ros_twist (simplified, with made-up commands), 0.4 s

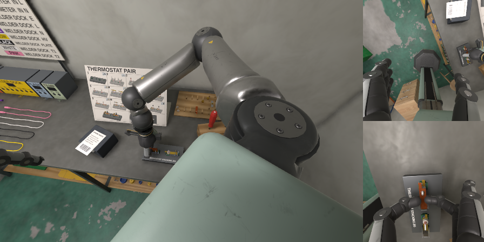R 408 -225 46, 1 1 -100, 52 -85 0, 5, tips 0 -13 129, 23 88 140, 0 9 131, -23 89 140. L 398 103 402, 0 0 -100, 0 -100 0, 126, tips 0 76 145, 23 -74 147, 0 -74 147, -23 -74 147. Base. Head -52 52. Camera 101 -60 673, 38 -48 -79, -79 -62 0

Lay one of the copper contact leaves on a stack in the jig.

right_twist: {linear: {x: 0.000, y: 0.000, z: -0.010}, angular: {x: 0.00, y: 0.00, z: 0.00}}
right_gripper: {position: 0.000}
right_thumb: {thumb_x: 0.000, thumb_y: 0.000, thumb_z: 0.000}
right_index: {index_x: 0.000, index_y: 0.000, index_z: 0.000}
right_middle: {middle_x: 0.000, middle_y: 0.000, middle_z: 0.000}
right_ring: {ring_x: 0.000, ring_y: 0.000, ring_z: 0.000}
left_twist: {linear: {x: 0.000, y: 0.000, z: 0.000}, angular: {x: 0.00, y: 0.00, z: 0.00}}
left_gripper: {position: 0.126}
left_thumb: {thumb_x: 0.000, thumb_y: 0.000, thumb_z: 0.000}
left_index: {index_x: 0.000, index_y: 0.000, index_z: 0.000}
left_middle: {middle_x: 0.000, middle_y: 0.000, middle_z: 0.000}
left_ring: {ring_x: 0.000, ring_y: 0.000, ring_z: 0.000}
cmd_vel: {linear: {x: 0.000, y: 0.000}, angular: {z: 0.000}}
head: {pan: 0.00, tilt: 0.00}
